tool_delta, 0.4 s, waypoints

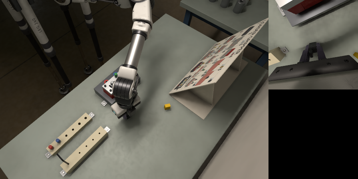R -44 801 341, 1 100 1, 78 -1 62, 23. Base. Camera 823, -1 87 50, 100 2 0

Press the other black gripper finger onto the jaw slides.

R505501457500500517477
